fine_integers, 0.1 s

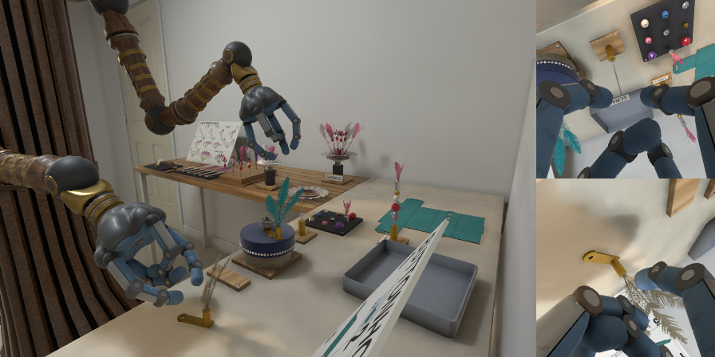R 781 -161 64, 78 13 -62, 61 10 79, 0, tips 0 17 152, 27 0 179, 0 -24 111, -23 -1 177. L 759 240 240, 48 0 -88, -23 96 -13, 0, tips 0 35 179, 32 0 178, 0 24 133, -33 0 179. Base. Camera 1126 -452 356, -50 83 -25, 86 51 -3
78104,-16058,6405,15579,18359,8942,0,0,1708,15179,2688,9,17880,0,-2409,11133,-2291,-139,17654,75936,23959,24047,-3515,26236,-959,0,0,3485,17864,3220,-15,17842,2,2401,13288,-3255,17,17900,0,0,0

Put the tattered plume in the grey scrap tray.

79522,-16021,4820,15446,18528,9013,0,0,1908,15078,2702,0,17877,0,-2554,11350,-2310,-132,17666,75951,23960,24034,-3516,26237,-960,0,0,3498,17837,3200,-14,17810,2,2413,13285,-3243,14,17904,-2,2,-2
